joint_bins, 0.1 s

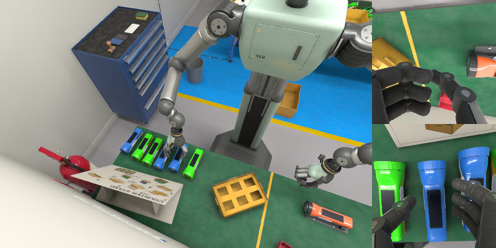R joints 2 41 -15 105 -61 -52 172, 482 -309 898, 35 3 -93, 10 -99 1, 52, tips 0 -36 145, 23 34 146, 0 34 146, -23 34 147. L joints 72 78 -114 124 -34 -24 25, 381 302 945, 25 -21 -94, 12 98 -19, 0, tips 0 1 145, 23 -11 109, 0 -11 108, -23 -10 108. Torso joints 919. Base. Camera 808 4 1872, -45 -30 -84, -45 89 -8

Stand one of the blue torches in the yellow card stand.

133 119 133 119 114 122 130 106 128 128 128 128 128 128 128 128 128 128 128 128 128 128 128 128 127 128 128 1 128 128 128 128 128 128 128 128 128 128 128 128 127 128 128 128
